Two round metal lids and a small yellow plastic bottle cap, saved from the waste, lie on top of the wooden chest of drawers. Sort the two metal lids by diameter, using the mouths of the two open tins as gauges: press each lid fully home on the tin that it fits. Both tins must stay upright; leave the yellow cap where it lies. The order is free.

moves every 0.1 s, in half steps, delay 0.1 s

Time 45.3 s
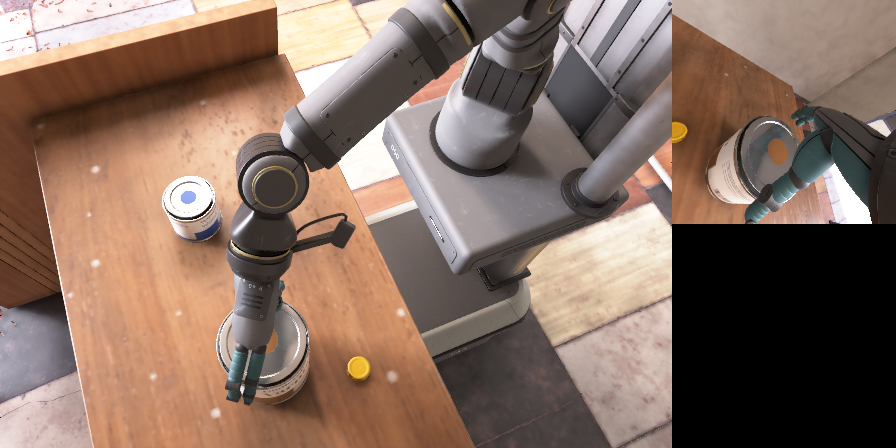C564 R490654287499600498475498403081t512473593i518606594m504605596e554580356

R498476501
R498476501
R498478501
R499484503
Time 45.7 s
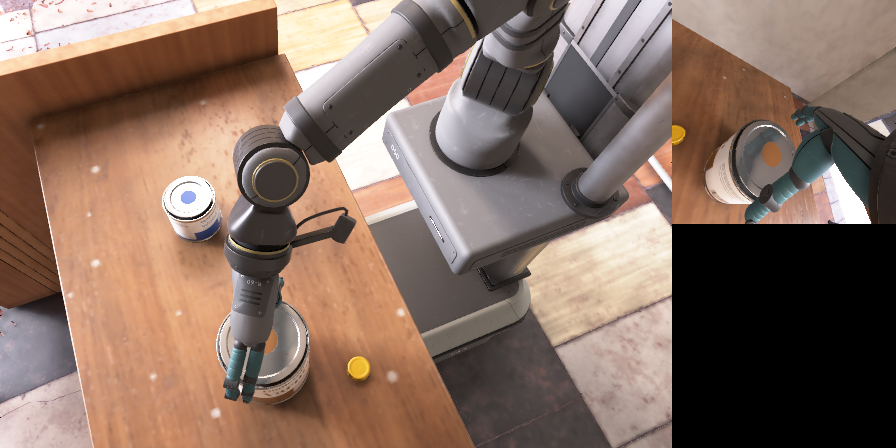C564 R490651287499600498475498403081t512473593i518605594m504605596e555579356

hold
hold
Rt500503502i500497502m500497502
Rt500507505i500491506m500491506
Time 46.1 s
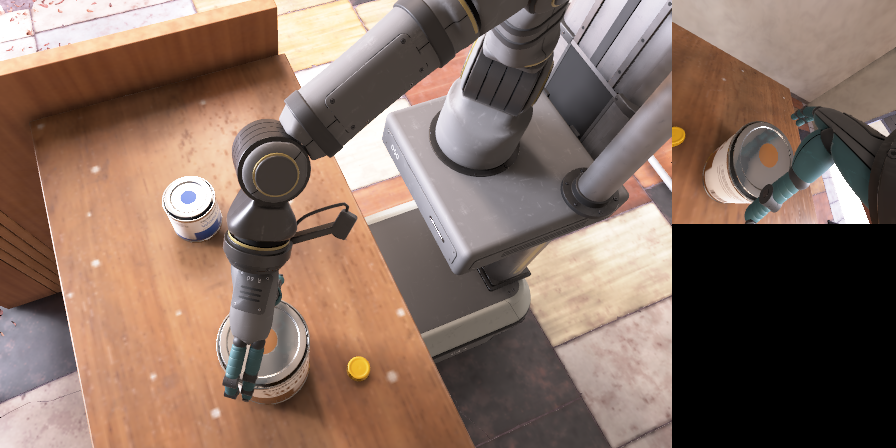C564 R490649287499600498475498403081t512474594i518605594m504605596e555579357

R500500500t500512507i500488508m500488508
Ri500488507m500488507
Rt500506504i500488506m500487504
Rt500504503i500489504m500487502
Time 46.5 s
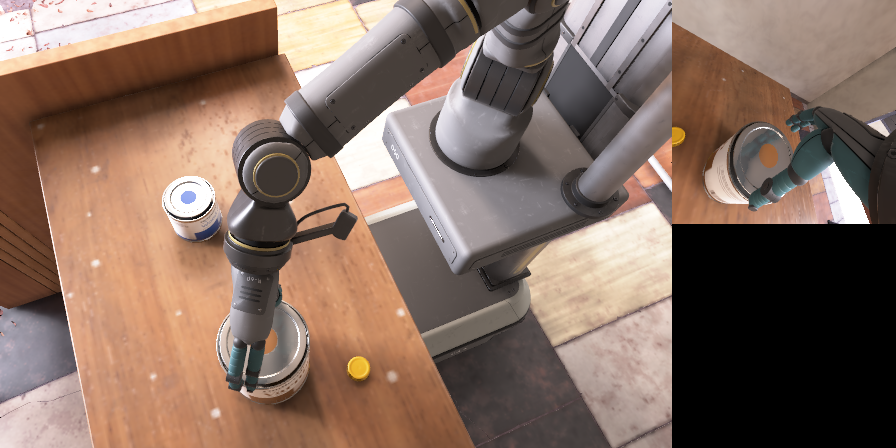C564 R490649287499600498475498403081t512485601i518591603m504590604e555579357

Rt500503502i500490502m500489501
Rt500507503i500492501m500494501
Rt500511502i500495500m500495500
Rt500512502i500495500m500495500
